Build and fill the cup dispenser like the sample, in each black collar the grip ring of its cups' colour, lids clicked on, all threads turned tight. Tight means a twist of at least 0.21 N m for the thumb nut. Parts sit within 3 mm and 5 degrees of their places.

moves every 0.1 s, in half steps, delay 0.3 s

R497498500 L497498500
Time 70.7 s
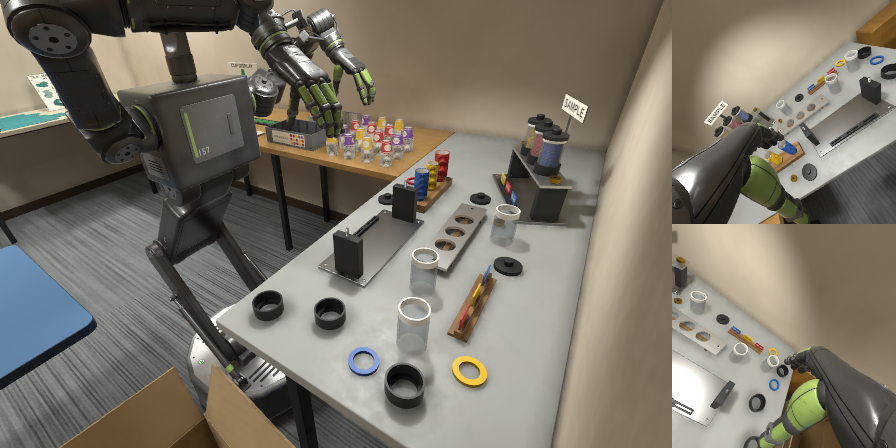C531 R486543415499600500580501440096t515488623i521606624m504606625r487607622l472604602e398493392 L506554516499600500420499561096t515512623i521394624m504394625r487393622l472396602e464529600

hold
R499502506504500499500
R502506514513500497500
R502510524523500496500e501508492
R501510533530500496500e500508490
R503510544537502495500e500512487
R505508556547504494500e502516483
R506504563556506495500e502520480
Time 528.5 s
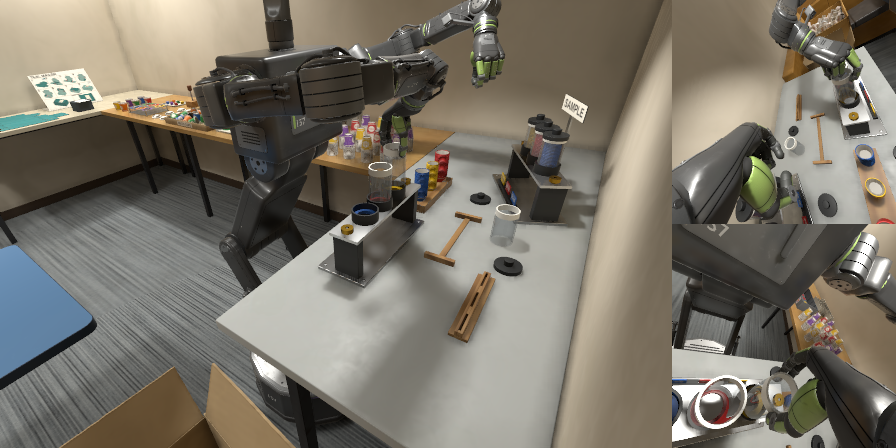C531 R533576467506600504461499592052t515512624i524578625m506579625r490542556l478542551e494523386 L596550507500600500515500599009t517470606i518436608m506457574r490460566l479461560e557525584

R493504498
R490500498
R489500496
R492500496498500504500
R500500500496500511500
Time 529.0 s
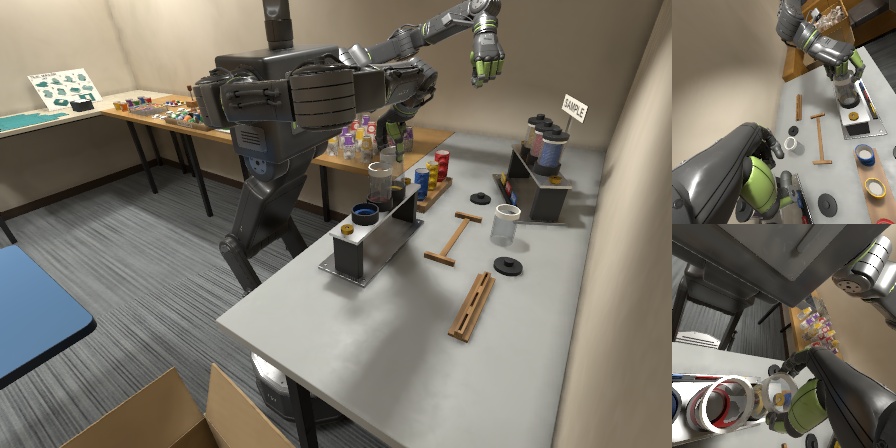C531 R531578467511599506461499592052t515512624i524578625m506579625r490542556l478542551e492525384 L596550507500600500515500599009t517470606i518436608m506457574r490460566l479461560e557526584

R509502505496500514500
R509504505496500511500
R505506503497500505500
R503508500497500503500
R502508499
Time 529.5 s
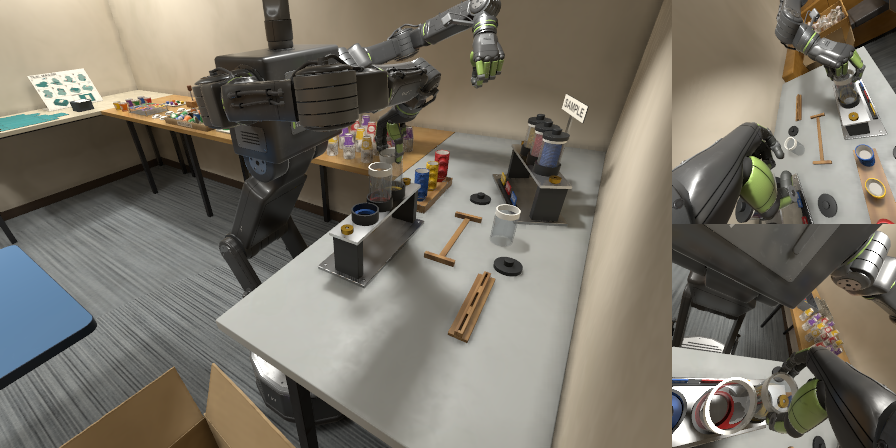C531 R531579466504600503461498592052t515512624i524578625m506579625r490542556l478542551e494525386 L595550507500600500515500599009t517470606i518436608m506457574r490460566l479461560e557525584

R503508500500500503500
R503508500
R503504500498500501500
Rt500523496r500501499
hold
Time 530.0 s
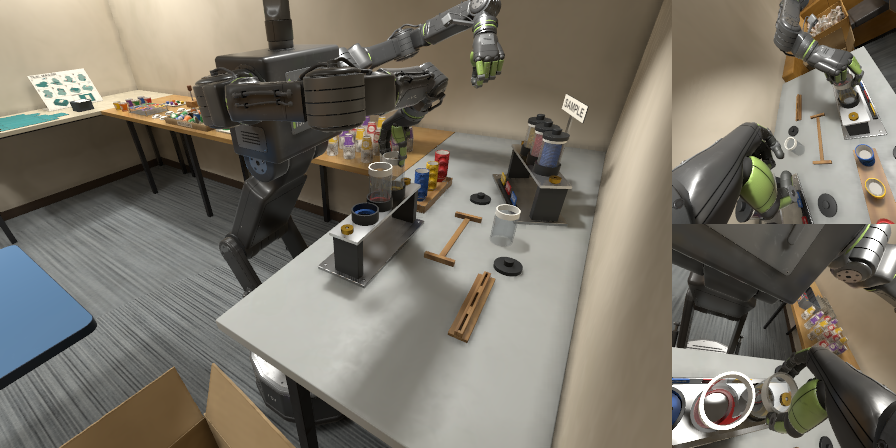C531 R533582467500600502461499592052t515512624i524578625m506579625r490542556l478542551e497527389 L595550507500600500515500599009t517470606i518436608m506457574r490460566l479461560e557525584

hold
Lt500501501i500499502
Lt501507509i499491511m500499511
Lt501522517i500477517m499490532
Lt501534516i502468514m499461547
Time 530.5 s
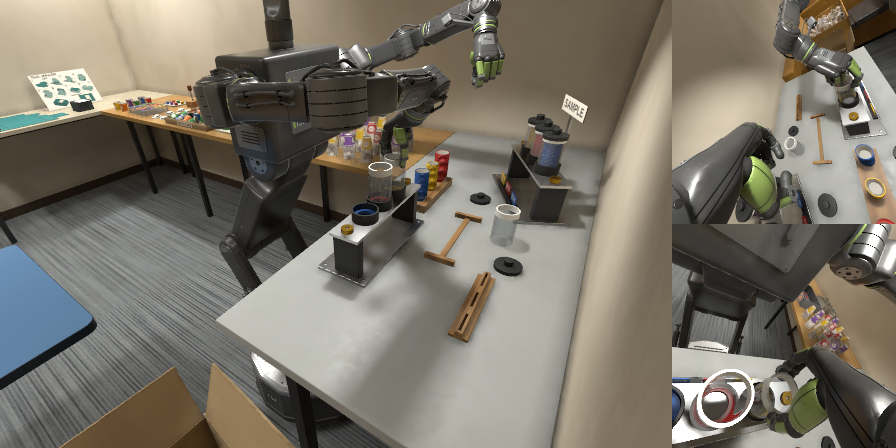C531 R534582467499600501461499592052t514512624i524578625m506579625r490543556l478542551e497527390 L596550507500600500515500599009t517470606i518436608m506457574r490460566l479461560e557525584

Lt500533508i505469505m500440538
Lt497522500i505485500m501448518
Li505493499m501470503
hold
hold
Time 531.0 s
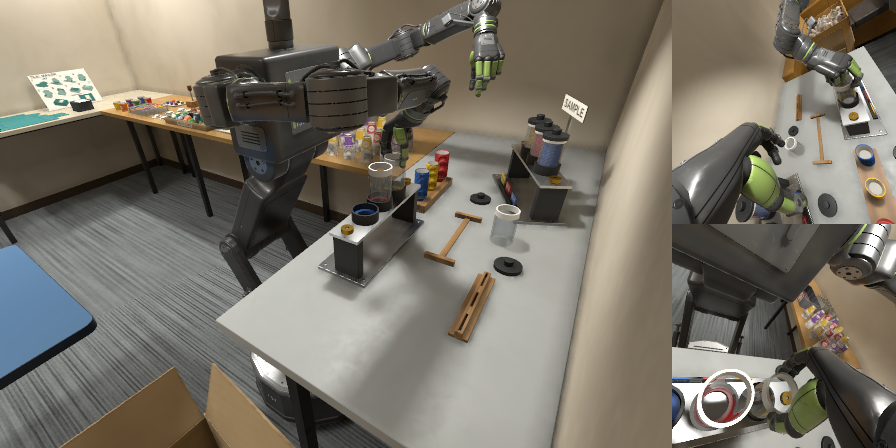C531 R534582467500600501461499592052t514512624i524578625m506579625r490543556l478542551e497527390 L596550507500600500515500599086t518506625i520398625m505412625r490460566l479461560e557525584

Li500499500
Rt502523497i499489499
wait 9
Rt503522497m500489498 Lt499498501i500502501m500501500
Rt501511499i500495499m500495499 Lt499490502i500512501m500512500
Rt500499500i500501500m500501500
R496496498t499498500i500502500m500502500 Lt500493501i500506500m500511500
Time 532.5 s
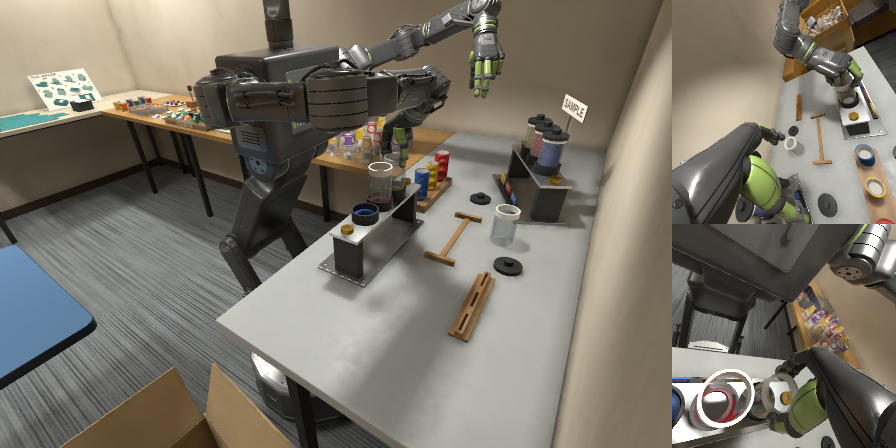C531 R534582467499600501461499592052t514512624i524578625m506579625r490543556l478542551e497527390 L596550507500600500515500599096t516512623i524395625m506394625r490460566l479461560e557525584

Rt499496500i500504500m500504500 Lt500497500i500502500
R497498500t500490500i500513500m500512500r500499502l500499502 Lt500498500i500501500
Rt500490500m500512500r500499504l501497503 Lt500497500
Rt501494500r500497505l500498505 Lt500501500i500498500
Rt501499500m500503500r500499506l500499503 Lt500496501i500501500m500503500r500500499l500500499
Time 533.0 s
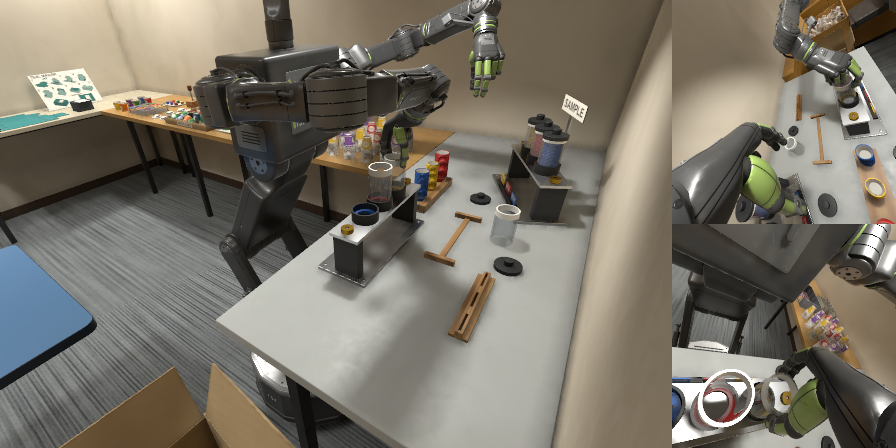C531 R534582467500600501461499592063t514506624i524584626m506584625r490543556l478541552e497527389 L596550507500600500515500599079t515501625i523407626m506408626r490460566l479461560e557525584

Rl500500502 Lt500498500i500500499m501500500r500500501l500499500
Rt500501500r500500504l501500502 Lt500497500i500501500m500501500r500500499
Lt500494500i500502500m500503499r500500497l500500498
Rr500500502 Lt500501499i501500500m500499500r499500500l500501500
Rl500500502e500490503 Lt500499500i500502500m500501500r500500501
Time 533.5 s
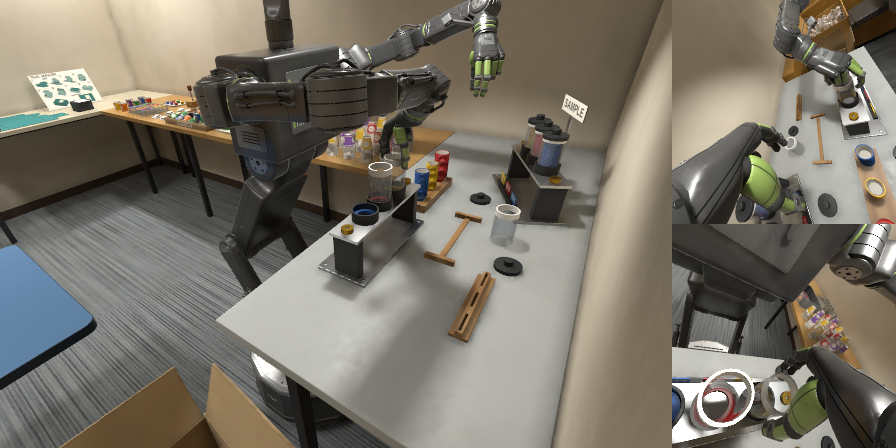C531 R534582467500600501461499592077t515501624i524592625m506593626r490541564l478539556e497527390 L596550507500600500515500599075t515498625i523408625m506409626r490460566l479461559e557525584

R497496500 Lt500503499i500499499m500497500l500500501
R497482500r500500501 L498506486i500499500
R497460500 L505522462500498500500
R493438488500504500500 L510540440
R487420475500510500500 L513550424
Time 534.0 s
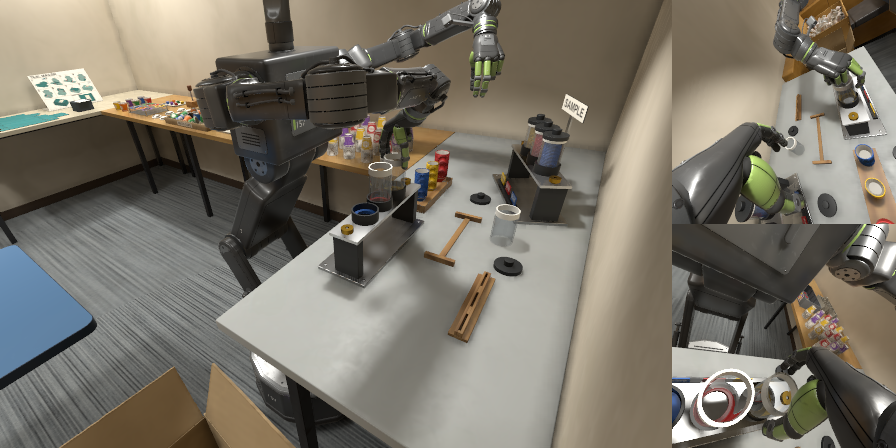C531 R534582467499600501461499592077t515501624i524592625m506593626r490540566l479539559e497526390 L596550507500600500515500599073t515497625i524409625m506409625r490460566l479461559e557526584

R477420454500518500500e454458463 L513554419
R467434432500526500500e430458447 L513556416500498500500
R459452417500532500500e416472440 L513556416
R457470411500536500500e404488437 L513556419500498497500
R459482410500536500500e401496444 L514556420
